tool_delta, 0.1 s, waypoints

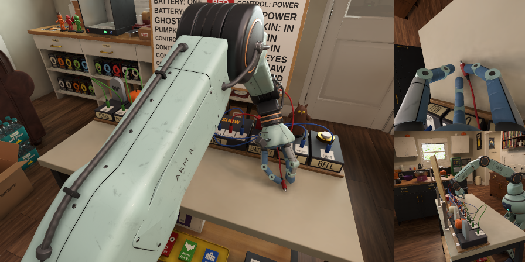R 245 459 445, 23 79 -57, -28 62 74, 22, tips 0 -19 146, 17 10 147, -17 10 147. Base. Camera 491, 0 56 83, 100 0 0

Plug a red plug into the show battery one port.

R500502505500499498500t500499500i500501500m499501500 B500499500
